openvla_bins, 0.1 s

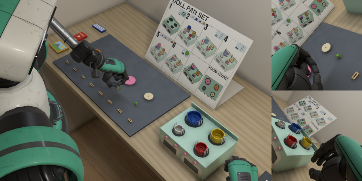R 271 242 1013, 4 25 97, 7 -97 25, 12, tips 15 33 124, 21 60 125, 4 61 125, -12 61 122, -28 63 109. L -69 -18 1337, 6 69 72, -94 29 -19, 0, tips 17 -38 106, 19 -51 108, 7 -44 71, -10 -41 63, -21 -40 57. Base. Camera 1029, 0 -70 -71

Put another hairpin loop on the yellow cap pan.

128 128 128 128 128 128 32 128 128 128 128 128 128 128 128 128 128 128 128 128 128 128 143 132 118 128 137 136 0 128 128 128 128 127 129 128 128 128 128 128 127 128 128 128 128 128 128
